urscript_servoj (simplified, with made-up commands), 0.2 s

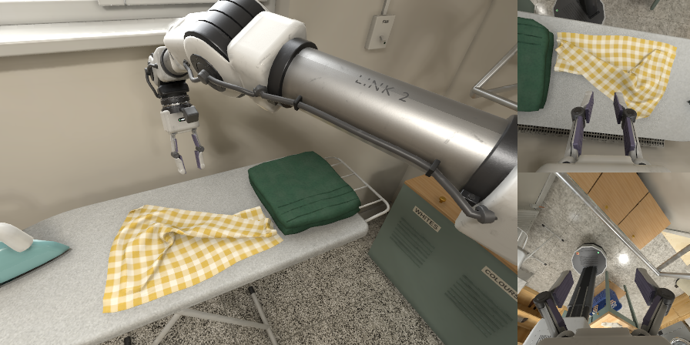R joints 154 0 88 0 -66 0, 564 -247 1330, 0 0 -100, 0 -100 0, 96. L joints 120 70 42 -33 -89 0, 307 769 1042, -30 -32 -90, -77 64 3, 34. Torso joints 810. Camera -124 451 1461, 72 24 -64, 35 -94 4
right: servoj([2.6906, 0.0042, 1.5314, -0.0028, -1.1581, -0.0009])
right: rq_move(0)
left: servoj([2.0963, 1.2156, 0.7388, -0.5835, -1.5458, 0.0027])
left: rq_move(165)
set_torso([0.810])

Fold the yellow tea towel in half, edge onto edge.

right: servoj([2.6936, 0.0033, 1.5349, -0.0023, -1.1570, -0.0006])
left: servoj([2.1860, 1.2917, 0.7932, -0.7059, -1.4248, 0.2742])
left: rq_move(236)
